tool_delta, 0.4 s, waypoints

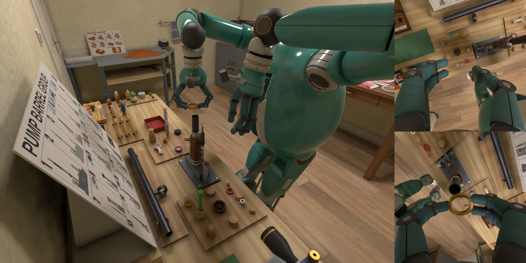R -21 333 673, -3 100 1, -100 -3 3, 35, tips 0 -26 129, 12 25 130, -12 25 130. L 96 284 482, -25 97 -4, -15 1 99, 45, tips 0 31 146, 12 -31 146, -12 -31 147. Base. Camera 617, -1 54 84, 100 1 0

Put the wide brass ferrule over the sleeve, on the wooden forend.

R517490515500502500485t500510496i500492497m500490496 L500500500500500500499t500500500i500500500m500500500 B500500500
